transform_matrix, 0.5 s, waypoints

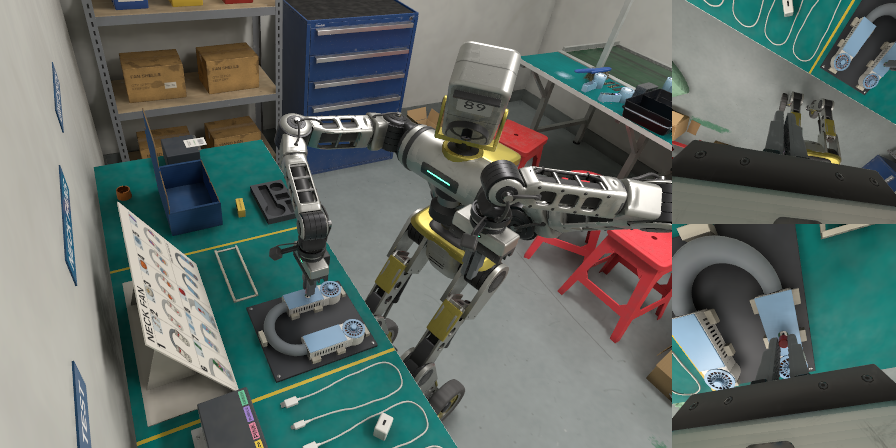R 456 -68 68, 0 0 -100, -26 -97 0, 12. L 328 259 332, 0 0 -100, 0 -100 0, 4. Base. Camera 980 554 983, -53 -55 -65, -76 64 8
right matrix: 0.967 -0.256 0.001 0.456 -0.256 -0.967 -0.001 -0.068 0.001 0.001 -1.000 0.068; gripper: 0.012
left matrix: 1.000 0.000 -0.001 0.328 0.000 -1.000 -0.001 0.259 -0.001 0.001 -1.000 0.332; gripper: 0.004
base: 0.000 0.000 0.000

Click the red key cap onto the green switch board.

right matrix: 0.967 -0.257 0.003 0.457 -0.257 -0.967 0.000 -0.068 0.003 -0.001 -1.000 0.061; gripper: 0.007
left matrix: 1.000 0.000 -0.001 0.328 0.000 -1.000 -0.002 0.259 -0.001 0.002 -1.000 0.332; gripper: 0.007
